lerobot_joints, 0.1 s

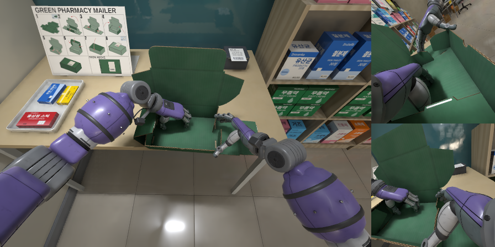R joints 14 31 -14 117 41 -41 45, 441 -104 67, 14 73 -66, 99 -16 3, 96, tips 18 -32 111, 22 121 116, 3 120 117, -13 119 114. L joints 60 23 -47 78 68 -65 -54, 513 40 17, 8 0 -100, -14 99 -1, 69, tips 15 -4 124, 20 -89 125, 4 -88 125, -13 -89 122. Torso joints 467. Base. Head 0 54. Camera 139 -1 546, 59 0 -81, 0 -100 0
{"right_j1.pos": 13.8, "right_j2.pos": 31.1, "right_j3.pos": -13.7, "right_j4.pos": 116.7, "right_j5.pos": 41.5, "right_j6.pos": -41.1, "right_j7.pos": 45.1, "right_grip.pos": 100, "right_thumb_x.pos": 18.1, "right_thumb_y.pos": -31.9, "right_thumb_z.pos": 111.3, "right_index_x.pos": 22.2, "right_index_y.pos": 121.0, "right_index_z.pos": 115.8, "right_middle_x.pos": 3.3, "right_middle_y.pos": 120.3, "right_middle_z.pos": 116.8, "right_ring_x.pos": -12.5, "right_ring_y.pos": 119.3, "right_ring_z.pos": 114.2, "left_j1.pos": 60.2, "left_j2.pos": 23.1, "left_j3.pos": -46.7, "left_j4.pos": 78.1, "left_j5.pos": 68.1, "left_j6.pos": -65.0, "left_j7.pos": -53.5, "left_grip.pos": 72, "left_thumb_x.pos": 15.0, "left_thumb_y.pos": -3.9, "left_thumb_z.pos": 123.7, "left_index_x.pos": 20.4, "left_index_y.pos": -88.6, "left_index_z.pos": 125.1, "left_middle_x.pos": 3.8, "left_middle_y.pos": -88.0, "left_middle_z.pos": 125.1, "left_ring_x.pos": -12.8, "left_ring_y.pos": -88.7, "left_ring_z.pos": 121.6, "t1.pos": 467.3, "forward.pos": 0.0, "left.pos": 0.0, "turn_left.pos": 0.0, "pan.pos": -0.2, "tilt.pos": 54.0}

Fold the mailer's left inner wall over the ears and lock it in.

{"right_j1.pos": 15.0, "right_j2.pos": 30.9, "right_j3.pos": -14.0, "right_j4.pos": 115.6, "right_j5.pos": 41.8, "right_j6.pos": -41.4, "right_j7.pos": 45.0, "right_grip.pos": 100, "right_thumb_x.pos": 14.7, "right_thumb_y.pos": -21.7, "right_thumb_z.pos": 117.9, "right_index_x.pos": 21.2, "right_index_y.pos": 111.0, "right_index_z.pos": 120.8, "right_middle_x.pos": 4.3, "right_middle_y.pos": 115.3, "right_middle_z.pos": 119.8, "right_ring_x.pos": -12.5, "right_ring_y.pos": 113.3, "right_ring_z.pos": 118.2, "left_j1.pos": 59.7, "left_j2.pos": 22.7, "left_j3.pos": -47.0, "left_j4.pos": 76.1, "left_j5.pos": 67.9, "left_j6.pos": -64.2, "left_j7.pos": -55.0, "left_grip.pos": 69, "left_thumb_x.pos": 15.2, "left_thumb_y.pos": -7.6, "left_thumb_z.pos": 124.8, "left_index_x.pos": 20.6, "left_index_y.pos": -87.9, "left_index_z.pos": 125.6, "left_middle_x.pos": 3.8, "left_middle_y.pos": -88.2, "left_middle_z.pos": 125.1, "left_ring_x.pos": -12.8, "left_ring_y.pos": -88.8, "left_ring_z.pos": 121.6, "t1.pos": 466.2, "forward.pos": 0.0, "left.pos": 0.0, "turn_left.pos": 0.0, "pan.pos": -0.1, "tilt.pos": 54.0}
